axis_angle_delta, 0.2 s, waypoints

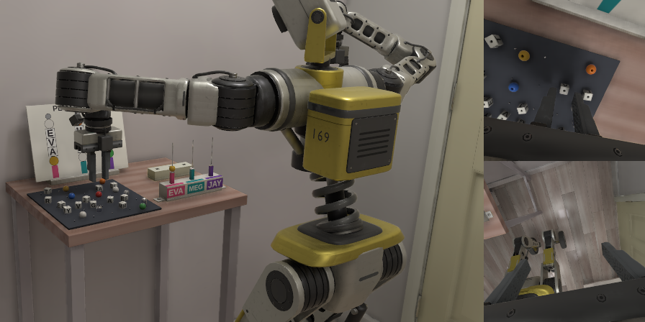R 278 -275 271, 0 0 -100, 0 -100 0, 110. L 493 300 42, 0 0 -100, 9 -100 0, 25. Base. Camera -796 860 501, 75 -60 -28, -61 -79 6

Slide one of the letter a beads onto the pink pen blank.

right position: 0.0 0.0 -0.1
left position: 0.0 0.0 -0.6; rotation: -0.17 -0.20 -0.97 0.3
base: 0.0 0.0 0.0
